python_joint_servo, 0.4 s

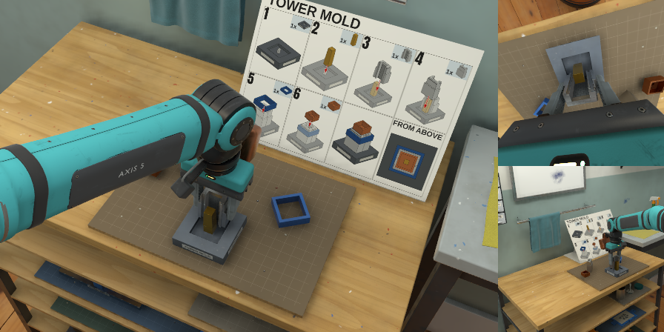R joints 16 -3 112 2 72 -19, 585 -143 873, -1 4 -100, -3 100 4, 54. Camera 61 -431 1679, 60 26 -76, 44 -90 4
arm.servo_j([0.283, -0.056, 1.962, 0.044, 1.250, -0.331])
arm.gripper.move(0.054)

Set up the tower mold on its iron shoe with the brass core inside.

arm.servo_j([0.287, -0.065, 1.979, 0.044, 1.243, -0.327])
arm.gripper.move(0.044)
